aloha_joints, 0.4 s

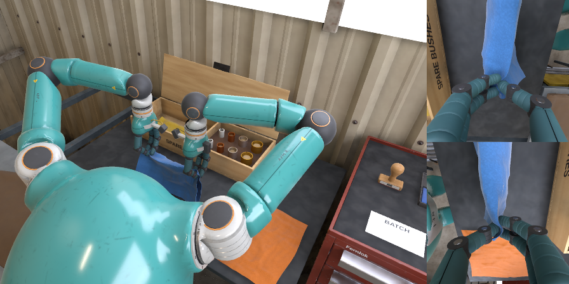R joints 130 58 -69 131 114 -90 115, 330 -67 141, -1 0 -100, 98 -21 -1, 0, tips 0 -6 143, 12 7 145, -12 7 146. L joints 132 70 -77 129 -67 88 -104, 371 119 137, 0 0 -100, -98 21 0, 0, tips 0 9 143, 12 -3 146, -12 -5 144. Torso joints 355. Base. Camera -280 -339 789, 74 27 -62, 36 -93 2
[2.304, 1.223, -1.343, 2.256, -1.170, 1.528, -1.812, 0.00, 0.000, 0.009, 0.143, 0.012, -0.003, 0.146, -0.012, -0.005, 0.144, 2.271, 1.019, -1.207, 2.284, 1.982, -1.569, 2.007, 0.00, 0.000, -0.006, 0.143, 0.012, 0.007, 0.145, -0.012, 0.007, 0.146, 0.355, 0.000, 0.000, 0.000]

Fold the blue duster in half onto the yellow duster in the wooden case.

[2.244, 1.397, -1.340, 2.208, -1.189, 1.573, -2.035, 0.00, 0.000, 0.001, 0.140, 0.012, 0.004, 0.142, -0.012, -0.001, 0.142, 2.303, 0.834, -1.261, 2.067, 1.932, -1.574, 1.973, 0.00, 0.000, 0.002, 0.140, 0.012, 0.000, 0.142, -0.012, -0.001, 0.142, 0.355, 0.000, 0.000, 0.000]
